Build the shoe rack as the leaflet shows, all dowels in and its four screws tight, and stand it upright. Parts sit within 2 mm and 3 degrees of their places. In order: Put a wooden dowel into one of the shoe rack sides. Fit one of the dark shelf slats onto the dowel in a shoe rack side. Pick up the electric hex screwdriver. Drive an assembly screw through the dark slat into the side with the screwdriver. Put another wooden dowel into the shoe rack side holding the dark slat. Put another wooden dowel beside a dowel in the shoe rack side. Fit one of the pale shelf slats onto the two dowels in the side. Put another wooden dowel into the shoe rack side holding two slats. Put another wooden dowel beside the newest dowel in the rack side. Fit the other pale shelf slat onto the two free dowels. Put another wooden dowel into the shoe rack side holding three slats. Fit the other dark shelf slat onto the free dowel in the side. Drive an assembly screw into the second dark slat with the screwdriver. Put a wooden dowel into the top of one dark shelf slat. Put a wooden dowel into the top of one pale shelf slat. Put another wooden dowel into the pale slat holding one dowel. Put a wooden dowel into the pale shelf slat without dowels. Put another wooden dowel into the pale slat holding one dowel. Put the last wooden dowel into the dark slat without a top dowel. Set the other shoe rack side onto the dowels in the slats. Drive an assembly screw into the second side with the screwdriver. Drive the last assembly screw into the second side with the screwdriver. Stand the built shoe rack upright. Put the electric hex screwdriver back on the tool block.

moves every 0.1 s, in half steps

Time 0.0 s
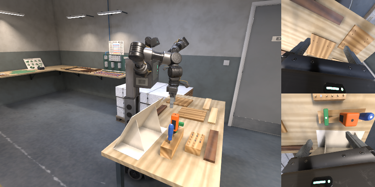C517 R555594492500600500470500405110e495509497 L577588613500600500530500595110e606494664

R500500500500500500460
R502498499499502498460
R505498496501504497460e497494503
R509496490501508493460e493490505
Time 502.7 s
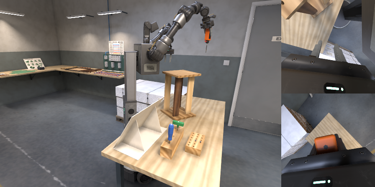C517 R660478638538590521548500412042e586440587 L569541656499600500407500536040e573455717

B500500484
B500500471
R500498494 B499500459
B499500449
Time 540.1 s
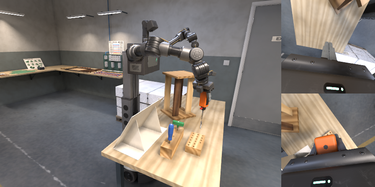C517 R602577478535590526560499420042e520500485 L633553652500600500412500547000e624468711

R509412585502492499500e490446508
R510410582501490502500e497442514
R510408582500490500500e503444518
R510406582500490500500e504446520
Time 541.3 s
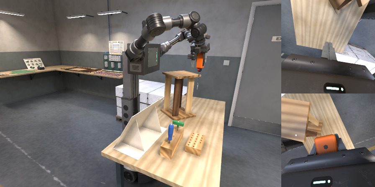C517 R606525527530590532574499432042e522469499 L633553652500600500412500547000e623468711

R500422595502490499500e516450545
R500426600502490499500e516454545
R499434602500492500500e519460546
R498440607500492500500e522462549
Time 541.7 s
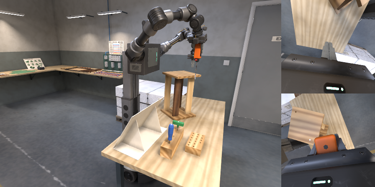C517 R607512544528590534578500437042e526460508 L633553652500600500412500547000e624468711

R495450610500492500500e522466549
R494456613502492499500e527472550
R495466614502492499500e527476550
R494474617502492499500
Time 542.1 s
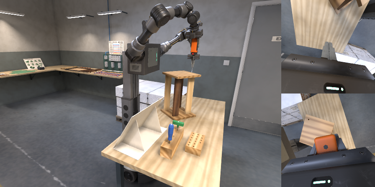C517 R606502569526590535581500441042e531454518 L633553652500600500412500547000e624468711

R494484622500492500500
R494490622500494500500
R494500622500494500500
R492506618502494499500
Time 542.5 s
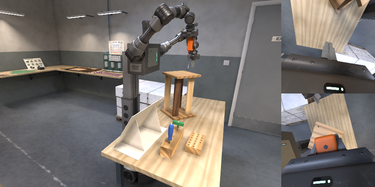C517 R605500593524590536584500445042e539452529 L633553652500600500412500547000e624468711

R492514618502494499500
R492516611500494500500e537498563
R491520599500496500500e531498561
R494518585e524500553
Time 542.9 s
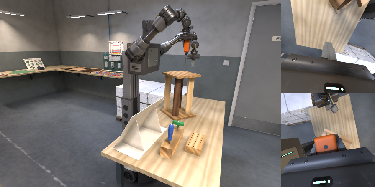C517 R604503616523590537586500448042e547451542 L633553652500600500412500547000e624468711

R493514563500498500500
R497510545
R495504526
R497502514
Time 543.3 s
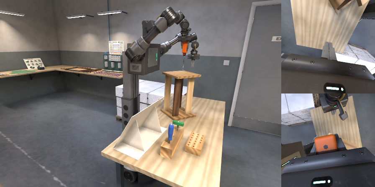C517 R603506626522590537586500449042e550452549 L633553652500600500412500547000e623468711

hold
hold
hold
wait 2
R498498496
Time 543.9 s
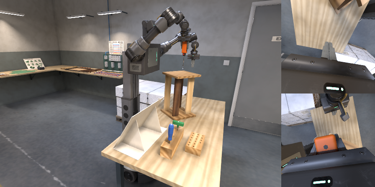C517 R603506627522590537586500449042e550452550 L633553652500600500412500547000e623468711

hold
R497500499
hold
R498498501
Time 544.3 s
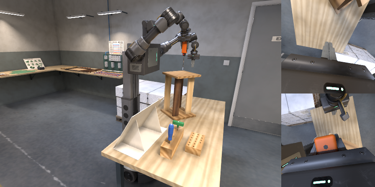C517 R603507627522590538586500449042e550452549 L633553652500600500412500547000e623468711

hold
R498500496
R497506493
R497510493
R498512494501498502500
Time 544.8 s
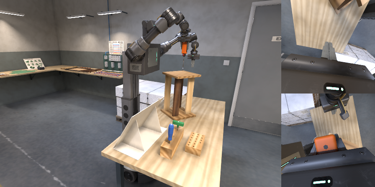C517 R603508626523590537586500449042e550453548 L633553652500600500412500547000e623468711

R498510496
R499510498
R498510501
R498508501
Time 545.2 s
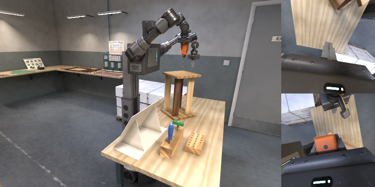C517 R603510625521590538586501450042e552455547 L633553652500600500412500547000e623468711

R498504501
hold
hold
R499498498
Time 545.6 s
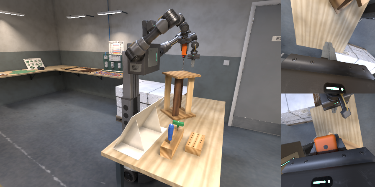C517 R603511626522590538586501450042e552455547 L633553652500600500412500547000e623468711

hold
hold
R497504499
R498510501
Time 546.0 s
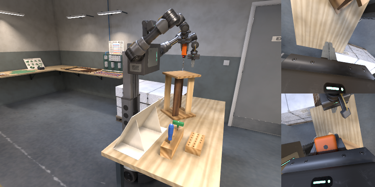C517 R603512625522590538586501450042e552455547 L633553652500600500412500547000e623468711

R498520501
R500530500
R499530498 L500500500
R497528499500500500500
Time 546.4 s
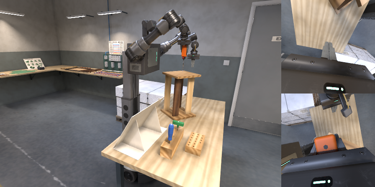C517 R603514626522590538586500450042e553457546 L633553652500600500412500547000e624468711

R500530500
R504532500
R506532500
R506532500
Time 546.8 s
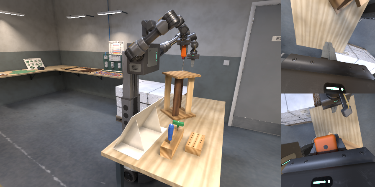C517 R602515625523589539587499450042e553457545 L633553652500600500412500547000e624468711

R504534500
hold
R504534500
hold
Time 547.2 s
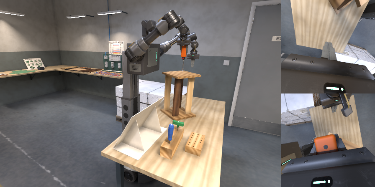C517 R602515625523589538587499451042e553458545 L633553652500600500412500547000e624468711

R505534502
R505534502
R505534502
R504534500
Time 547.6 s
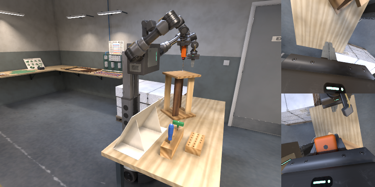C517 R602516625523589538587499451042e554458545 L633553652500600500412500547000e624468711

R504534500
hold
R507534501
R507534501
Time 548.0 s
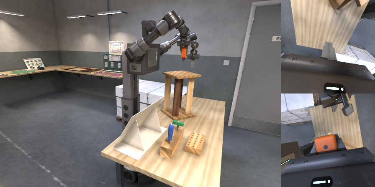C517 R602516625523589539587499451042e554458545 L633553652500600500412500547000e624468711

R505534502
R504534500
R504534500
hold
